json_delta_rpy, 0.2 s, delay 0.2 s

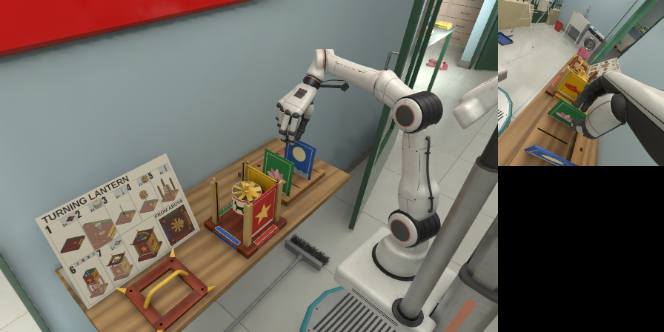R 544 39 248, 0 10 -99, -10 99 10, 28, tips 21 42 177, 34 91 178, 9 91 178, -14 57 94, -30 55 85. Base. Camera -145 899 948, 58 -54 -61, -66 -75 3

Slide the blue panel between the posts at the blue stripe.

{"arm": {"position": {"x": 6.9, "y": -27.8, "z": -11.9}, "rotation": {"roll": 0.1, "pitch": 0.0, "yaw": 0.0}, "grip": 0.21}}
